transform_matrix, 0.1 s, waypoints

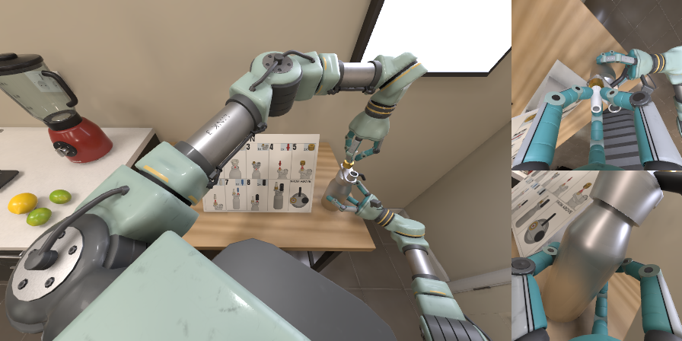R 595 -10 895, 21 98 2, 98 -21 -2, 63, tips 0 -62 146, 16 21 143, -18 22 143. L 599 1 1056, 0 0 -100, 24 -97 0, 12, tips 0 14 144, 13 -7 144, -12 -6 144. Base. Head 33 47. Camera 93 42 1426, 57 37 -73, 54 -84 0
right matrix: 0.020 0.978 0.206 0.595 -0.026 -0.206 0.978 -0.010 0.999 -0.025 0.021 0.895; gripper: 0.063; thumb: 0.000 -0.062 0.146; index: 0.016 0.021 0.143; middle: -0.018 0.022 0.143
left matrix: 0.970 0.244 0.001 0.599 0.244 -0.970 -0.001 0.001 0.001 0.001 -1.000 1.056; gripper: 0.012; thumb: 0.000 0.014 0.144; index: 0.013 -0.007 0.144; middle: -0.012 -0.006 0.144
base: 0.000 0.000 0.000
head: 0.571 0.820

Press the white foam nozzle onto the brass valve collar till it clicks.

right matrix: 0.017 0.978 0.207 0.594 -0.025 -0.206 0.978 -0.010 1.000 -0.022 0.021 0.895; gripper: 0.048; thumb: 0.000 -0.034 0.145; index: 0.019 0.005 0.141; middle: -0.024 0.005 0.142
left matrix: 0.971 0.240 0.002 0.599 0.240 -0.971 0.001 0.001 0.002 0.000 -1.000 1.056; gripper: 0.000; thumb: 0.000 0.015 0.144; index: 0.014 -0.007 0.144; middle: -0.013 -0.006 0.144
head: 0.556 0.826
